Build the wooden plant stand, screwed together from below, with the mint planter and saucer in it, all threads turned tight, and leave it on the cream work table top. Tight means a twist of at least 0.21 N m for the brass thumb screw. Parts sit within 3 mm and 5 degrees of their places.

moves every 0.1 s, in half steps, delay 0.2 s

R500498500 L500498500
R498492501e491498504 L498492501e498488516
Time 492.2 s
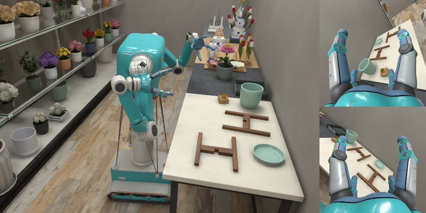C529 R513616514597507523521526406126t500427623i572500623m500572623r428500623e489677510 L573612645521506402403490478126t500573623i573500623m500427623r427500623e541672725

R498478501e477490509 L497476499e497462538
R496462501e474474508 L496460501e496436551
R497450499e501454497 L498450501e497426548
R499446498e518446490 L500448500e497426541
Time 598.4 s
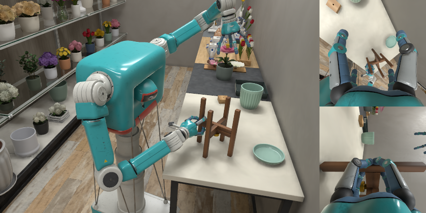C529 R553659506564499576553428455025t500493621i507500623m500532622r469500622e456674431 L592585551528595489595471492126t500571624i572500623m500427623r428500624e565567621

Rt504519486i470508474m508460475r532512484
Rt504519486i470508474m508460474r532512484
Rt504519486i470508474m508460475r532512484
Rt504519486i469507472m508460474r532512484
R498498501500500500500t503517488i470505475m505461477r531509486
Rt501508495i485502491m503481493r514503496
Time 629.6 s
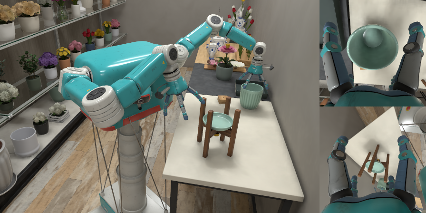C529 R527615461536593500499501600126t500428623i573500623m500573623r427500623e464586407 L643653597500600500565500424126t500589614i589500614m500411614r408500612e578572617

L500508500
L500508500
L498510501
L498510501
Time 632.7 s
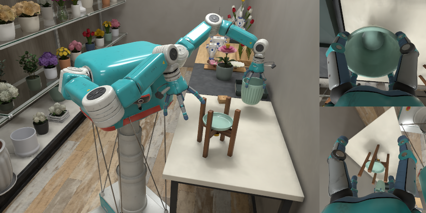C529 R528615461536593500499501600126t500428623i573500623m500573623r427500623e464586407 L640644585500600502560501420119t500567624i567500623m500435623r435500623e577570617

L473444422502512499500
L472442420502512499500
L472442420502512499500
L473442422501512497500
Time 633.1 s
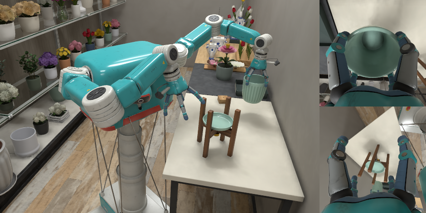C529 R528615461536593500499501600126t500428623i573500623m500573623r427500623e464586407 L634633568502600504552503415119t500567624i567500623m500435623r435500623e579571616

L471442423501512497500
L470442424501512497500
L470440424498510497500
L467440423497508495500
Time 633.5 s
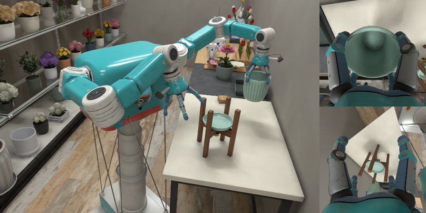C529 R528615461536593500499501600126t500428623i573500623m500573623r427500623e464586407 L629621551504600505544503410119t500567624i567500623m500435623r435500623e585573610

L464440425495508493500
L462440427494508495500
L462440429492506496500
L457442430491504494500
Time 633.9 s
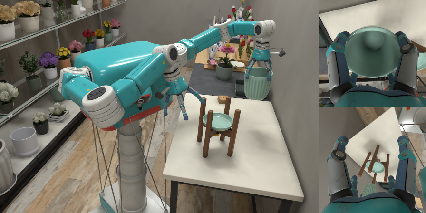C529 R528615461536593500499501600126t500428623i573500623m500573623r427500623e464586407 L622610535508600502538499408119t500567624i567500623m500435623r435500623e591574602

L452444433490502492500e516488453
L448444434490502492500e512482453
L441448438490500492500
L435454440488496493500
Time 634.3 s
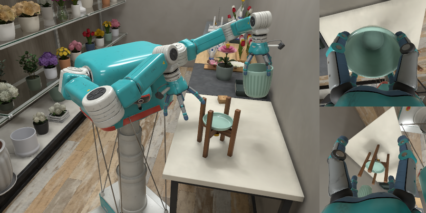C529 R528615461536593500499501600126t500428623i573500623m500573623r427500623e464586407 L613598520513599495535491407119t500567624i567500623m500435623r435500623e596573591

L427462443491494497500
L421472448494494502500t500476503i459501501m501542499r540501500e504478449
L417482453499494506500e498470448
L415492456504494509500e498474443
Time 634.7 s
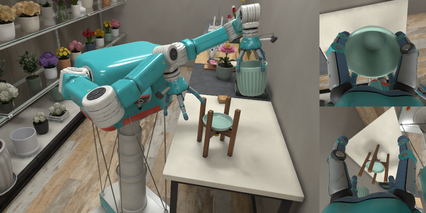C529 R528615461536593500499501600126t500428623i573500623m500573623r427500623e464586407 L600591508517598490537484409119t500567624i567500623m500435623r435500623e598569580

L413500458507494514500e494472441
L415508461510494518500e493476440
L425508469511496517500e493484444
L441508477510498515500
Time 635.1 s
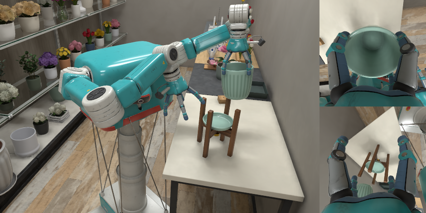C529 R528615461536593500499501600126t500428623i573500623m500573623r427500623e464586407 L580591497509599494543490410119t500567624i567500623m500435623r435500623e598563567

L464502486507498510500
L484498494
L494494502i459501501m501542499r540501500
Li459501501m501542499r540501500
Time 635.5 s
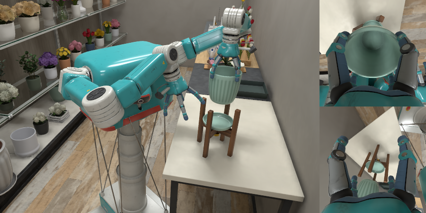C529 R528615461536593500499501600126t500428623i573500623m500573623r427500623e464586407 L569593493500600501545501411119t500567624i567500623m500435623r435500623e596561557

Li459501501m501542499r540501500
Li459501501m501542499r540501500
Li459501501m501542499r540501500
Li459501501m501542499r540501500
Li459501501m501542499r540501500
Li459502501m501542499r540502500
L498496501i459502501m501542499r541502500
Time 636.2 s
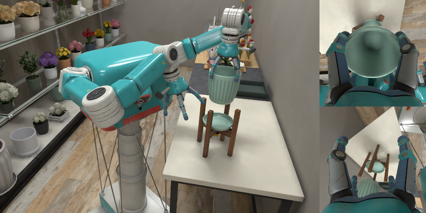C529 R528615461536593500499501600126t500428623i573500623m500573623r427500623e464586407 L569593493500600500545500411119t500567624i567500623m500435623r435500623e596561557

L497498499i459502501m501542499r541502500
L494506499i459502501m501542499r541502500
L492516498i459502501m501542499r541502500
L493524497i459502501m501542499r541502500
L497528499i459502501m501542499r541502500
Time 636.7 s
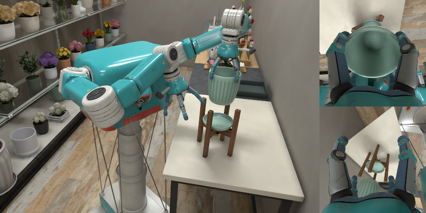C529 R528615461536593500499501600126t500428623i573500623m500573623r427500623e464586407 L569595493500600500545500411119t500567624i567500623m500435623r435500623e597562557

L498530501i459502501m501542499r541502500
L497532502i459502501m501542499r541502500
L497538502i459502501m502542499r541502500
L498544504i459502501m502542499r541502500
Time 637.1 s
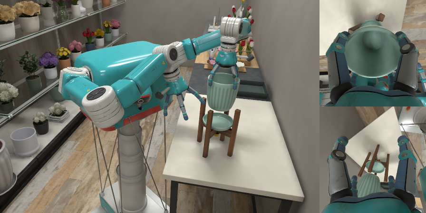C529 R528615461536593500499501600126t500428623i573500623m500573623r427500623e464586407 L568602492500600500545500411119t500567624i567500623m500435623r435500623e598565557

L499546503i459502501m502542499r541502500
L499546503i459502501m502543499r541502500
L497536502t500477503i459502501m502543499r541502500
L497522502i459502501m502543499r541502500
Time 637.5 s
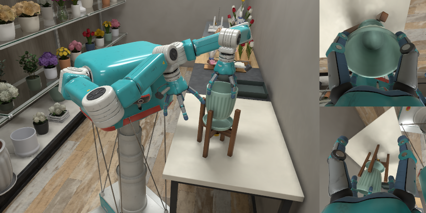C529 R528615461536593500499501600126t500428623i573500623m500573623r427500623e464586407 L568612492500600500545500411119t500567624i567500623m500435623r435500623e600569557

L498508501i459502501m502543499r541502500
L498500501i459502501m502542499r541502500
L498496501i459502501m502542499r541502500
Li459502501m502542499r541502500
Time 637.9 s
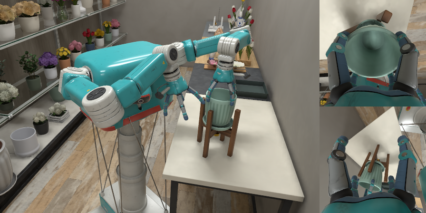C529 R528615461536593500499501600126t500428623i573500623m500573623r427500623e464586407 L568619492500600500545500411119t500567624i567500623m500435623r435500623e601572557

Li459502501m502543499r541502500
Li459502501m502543499r541502500
Li459502501m502543499r541502500
Li459502501m502543499r541502500
L498496504i459503501m502543499r541502500
L499500506i459503501m502543499r541503500
L501502504i459503501m502543499r541503500
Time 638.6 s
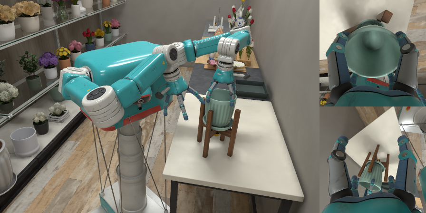C529 R528615461536593500499501600126t500428623i573500623m500573623r427500623e464586407 L568620492500600500545500411119t500567624i567500623m500435623r435500623e601572557

L501502504i459503501m502543499r541503500
L499504503i459503501m502543499r541503500
L499504503i459503501m502543499r541503500
L497502502i459503501m502543499r541503500
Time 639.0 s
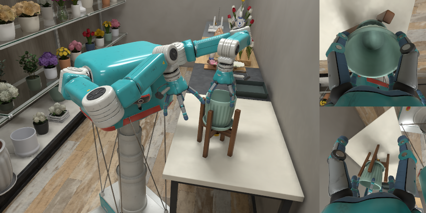C529 R528615461536593500499501600126t500428623i573500623m500573623r427500623e464586407 L569621493500600500545500411119t500567624i567500623m500435623r435500623e601573558

L497500502i459503501m502543499r541503500
Li459503501m502543499r541503500
L498494501i459503501m502543499r541503500
Li459503501m502543499r541503500
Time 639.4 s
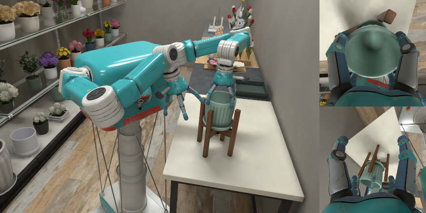C529 R527615461536593500499501600126t500428623i573500623m500573623r427500623e464586407 L569623493500600500545500411119t500567624i567500623m500435623r435500623e601574558

Li459503501m502543499r541503500
Li459503501m502543499r541503500
L499494503i459503501m502543499r541503500
Li459503501m502543499r541503500
Lt500486503i470502503m502533502r531503502
Lt500512496i510500497m500492498r492500498
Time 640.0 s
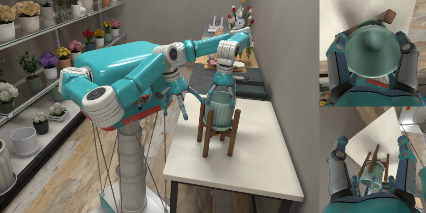C529 R528615461536593500499501600126t500428623i573500623m500573623r427500623e464586407 L569623493500600500545500411119t500567624i567500623m500435623r435500623e601574558

Lt500518491i513500495m500487495r487500495
Lt500519489i513500494m500487495r487500495
L499500503t500513491i513500493m500487494r487500494
Lt500504498i508500496
L498500501t500502500m500495498r494500498
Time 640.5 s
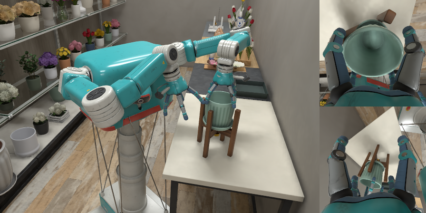C529 R527615461536593500499501600126t500428623i573500623m500573623r427500623e464586407 L569622493500600500545500411126t500580618i576500620m500427621r428500621e601574558

Li503500499m500497499
Li503500499m500498500r497500499
Lm500497499r496500498
Lm500497499r496500498
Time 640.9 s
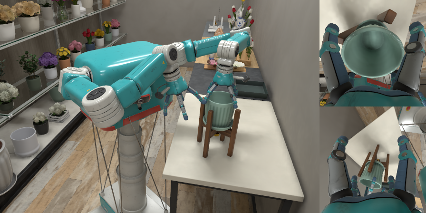C529 R527615461536593500499501600126t500428623i573500623m500573623r427500623e464586407 L569623493500600500545500411126t500589613i587500615m500416616r416500617e601574558

Lm500496498
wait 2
L498494501
L498490501
L497478502
L495460503
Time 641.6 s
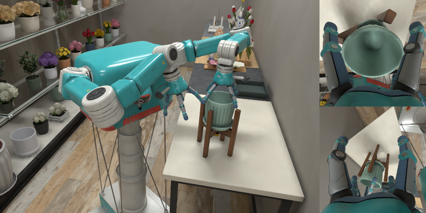C529 R527615461536593500499501600126t500428623i573500623m500573623r427500623e464586407 L569622493500600500545500411126t500589613i589500614m500411614r411500614e601574558

L485448506494500499500
L467444508492500498500
L445448516488500496500
L427454521483500497500
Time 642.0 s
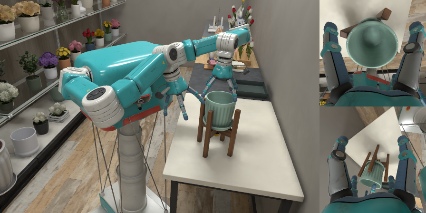C529 R527615461536593500499501600126t500428623i573500623m500573623r427500623e464586407 L566614493501600498545498411126t500589613i589500614m500411614r411500614e600571559

L418460525481500496500
L416462523478500496500
L424466520481500496500
L438472518486500497500
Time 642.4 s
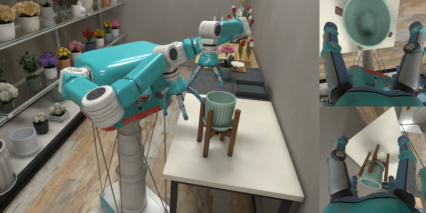C529 R527615461536593500499501600126t500428623i573500623m500573623r427500623e464586407 L553606497503599487545487412126t500589613i589500614m500411614r411500614e598564559

L457480512490500500500
L480490506
L494494502
Le498494504
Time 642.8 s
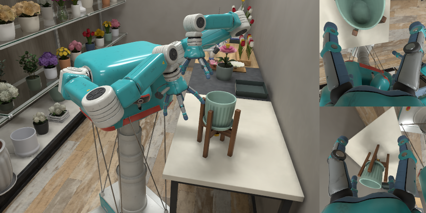C529 R527615461536593500499501600126t500428623i573500623m500573623r427500623e464586407 L540600500506597475545475414126t500589613i589500614m500411614r411500614e595558558

L498498501
hold
hold
hold
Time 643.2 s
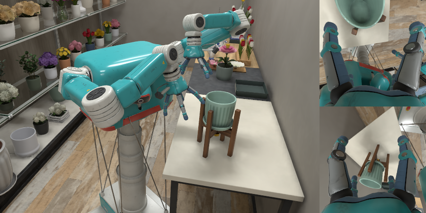C529 R527615461536593500499501600126t500428623i573500623m500573623r427500623e464586407 L539600500505597475545475414126t500589613i589500614m500411614r411500614e594557558

hold
hold
hold
hold
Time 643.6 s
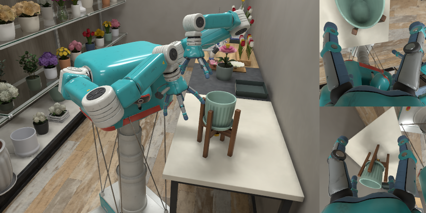C529 R527615461536593500499501600126t500428623i573500623m500573623r427500623e464586407 L540600500505597475545475414126t500589613i589500614m500411614r411500614e594557558

hold
hold
hold
hold
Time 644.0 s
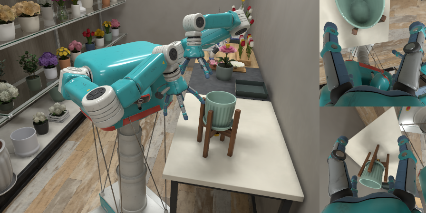C529 R527615461536593500499501600126t500428623i573500623m500573623r427500623e464586407 L540600500505597475545475414126t500589613i589500614m500411614r411500614e594557558

done
